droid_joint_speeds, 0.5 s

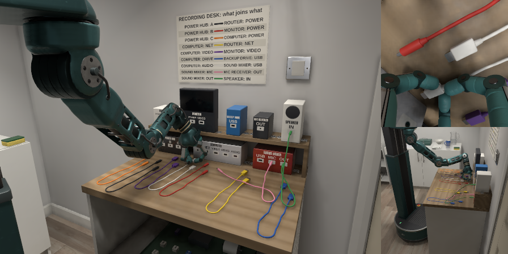R joints -28 41 68 -40 -93 -109, 592 190 0, 8 2 -100, -65 76 -4, 13, tips 0 -18 137, 8 5 131, -15 9 137. Torso joints 580. Base. Camera -96 -536 430, 66 70 -26, 72 -69 -2

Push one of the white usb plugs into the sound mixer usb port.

[-0.05, -0.24, 0.38, -0.13, 0.14, 0.13, 1.00, 0.000, 0.000, 0.000, 0.000, 0.000, 0.000, 0.000, 0.000, 0.000, 0.000, 0.000, 0.000, 0.000]
